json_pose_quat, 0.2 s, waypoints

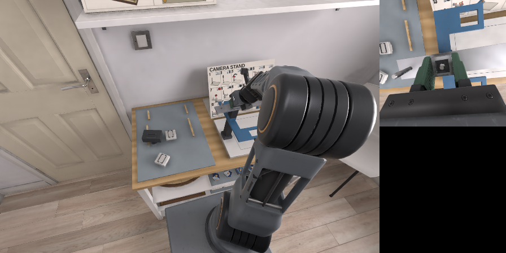R 476 -186 266, 54 -1 -84, 0 -100 1, 32. Base. Head -15 50. Camera 15 147 737, 62 -17 -77, -26 -97 0
{"arm": {"position": [0.476, -0.186, 0.266], "rotation": [0.004, 0.959, 0.000, 0.282], "gripper": 0.032}, "base": [0.000, 0.000, 0.000], "head": [-0.261, 0.872]}

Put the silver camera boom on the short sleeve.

{"arm": {"position": [0.473, -0.187, 0.261], "rotation": [0.010, 0.960, 0.003, 0.280], "gripper": 0.000}, "head": [-0.260, 0.872]}
